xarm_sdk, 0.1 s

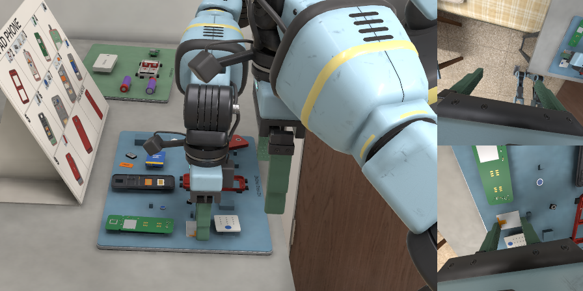R 444 10 820, -1 0 -100, 3 -100 0, 44. L 381 300 1076, 0 0 -100, 0 -100 0, 110. Base. Camera 479 1017 1467, -5 -89 -45, -100 2 6
right.set_servo_cartesian([444.3, 10.3, 820.1, -180.0, 0.5, 1.8])
right.set_gripper_position(337)
left.set_servo_cartesian([381.2, 300.3, 1075.7, 179.9, 0.0, -0.1])
left.set_gripper_position(850)
base.move(0.0, 0.0, 0.0)

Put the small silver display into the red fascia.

right.set_servo_cartesian([444.3, 10.3, 824.1, -180.0, 0.4, 1.7])
right.set_gripper_position(326)
base.move(-0.1, -0.1, 0.0)
